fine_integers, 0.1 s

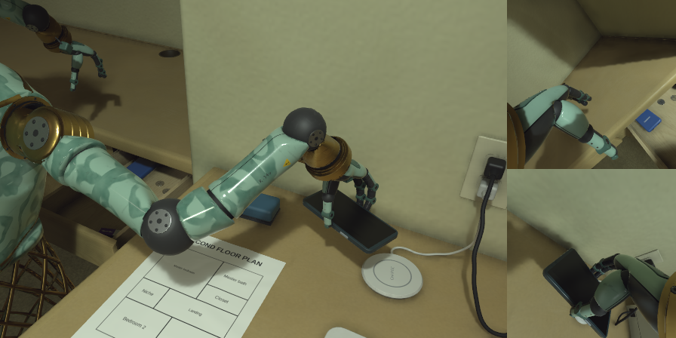R 272 -574 304, -5 -11 -99, 92 -40 0, 65, tips 13 1 104, 18 78 105, 3 78 105. L 453 166 300, 0 0 -100, -100 0 0, 81, tips 13 10 103, 18 -89 104, 3 -89 105. Camera -309 -724 769, 73 40 -55, 48 -87 1
27152,-57440,30381,25660,16795,-1567,6455,1270,99,10434,1788,7793,10524,350,7836,10542,45307,16637,30033,22208,-22218,-33,8060,1270,1027,10333,1784,-8898,10428,347,-8946,10526

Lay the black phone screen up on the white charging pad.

27156,-60734,30312,26971,14614,-1802,4969,1414,3665,9852,1731,5389,10371,352,6401,10405,45300,16668,30039,22209,-22224,-36,8060,1268,1027,10333,1784,-8898,10428,347,-8946,10526
